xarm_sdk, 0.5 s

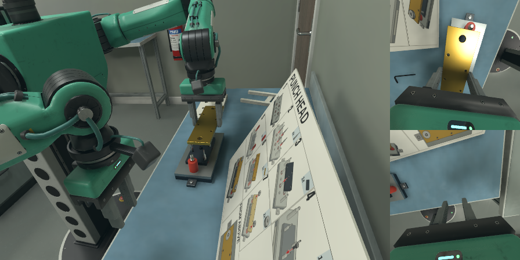R 477 -362 133, -1 -1 -100, -1 -100 1, 35. L 548 -26 108, 1 0 -100, -100 2 -1, 60. Base. Camera 708 -582 454, -29 79 -54, 96 26 -13
right.set_servo_cartesian([477.3, -361.9, 132.9, 179.6, 0.3, -0.7])
right.set_gripper_position(267)
left.set_servo_cartesian([547.7, -25.5, 107.8, -179.5, 0.0, -91.3])
left.set_gripper_position(461)
base.move(0.0, 0.0, 0.0)

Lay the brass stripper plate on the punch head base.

right.set_servo_cartesian([477.1, -361.4, 133.0, 179.6, 0.3, -0.6])
left.set_servo_cartesian([528.1, -53.5, 97.0, -179.6, 0.1, -90.8])
left.set_gripper_position(307)
